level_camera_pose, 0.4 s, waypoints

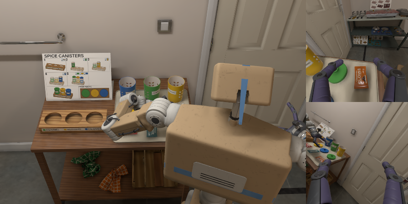R 586 1083 1033, -46 7 88, 79 -43 45, 126, tips 0 -74 146, 0 74 147. L 145 1284 1246, 85 46 24, 25 4 -97, 76, tips 0 50 146, 0 -43 146. Base. Camera 1457, 1 70 72, 100 -1 0
R647771508454507588579457545126t500500500i500500500 L536821561585546524525504403076t500500500i500500500 B500500500

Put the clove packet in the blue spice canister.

L532844559578559521526500403076t500498500i500497500
